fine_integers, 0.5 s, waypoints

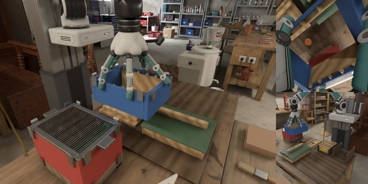R 577 -313 253, 1 1 -100, -11 -99 -1, 158, tips 0 -94 145, 110 -36 132, 51 73 147, -51 73 146, -111 -36 131. Base. Camera 814 -729 467, -40 79 -47, 89 45 1
57729,-31339,25338,-31311,1680,-100,15810,0,-9377,14485,11014,-3570,13170,5094,7292,14671,-5109,7327,14625,-11054,-3594,13136,0,0,0

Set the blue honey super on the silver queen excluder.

52141,-42395,25854,-31357,1707,-62,15004,0,-5617,15284,10487,-3452,13607,5087,4464,15171,-5018,4508,15223,-10466,-3359,13634,-13,22,0
